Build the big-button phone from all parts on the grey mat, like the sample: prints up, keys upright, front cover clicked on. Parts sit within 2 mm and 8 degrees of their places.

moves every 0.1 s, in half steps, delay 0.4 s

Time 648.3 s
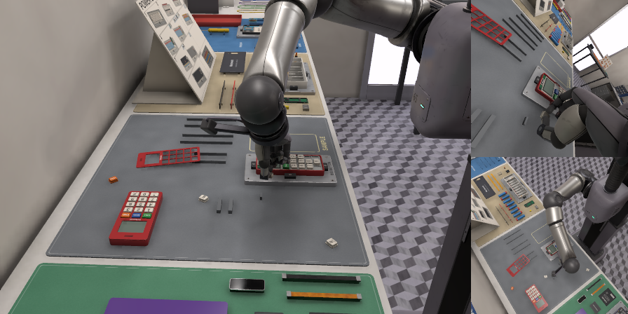C531 R514606418500600491550507586001t515528590i515548592m505536557r492535551e529534465

R563500537492590503500
R560502534492578503500
R554504529495564504500
R542510520497544502500
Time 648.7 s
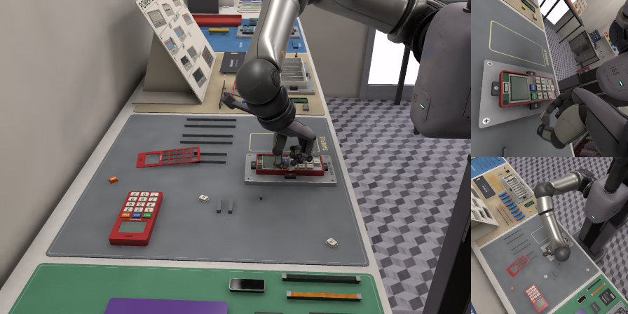C531 R523606423495599487586511549001t515528590i515548592m505536557r492535551e530531478

R530516515498526501500
R515514506
R507510502
hold
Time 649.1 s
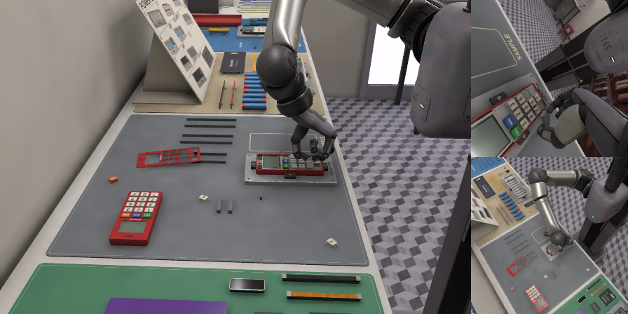C531 R534606430485598488599515498001t515528590i515548592m505536557r492535551e536526496

hold
hold
hold
hold
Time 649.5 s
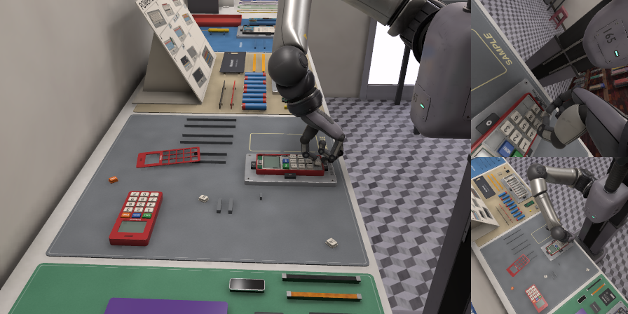C531 R536608432484598488598515490001t515528590i515548592m505536557r492535551e536526498

hold
hold
R500500497
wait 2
R500504497498498501500
R500510497
R502512499498498501500
R500510500
R503504500
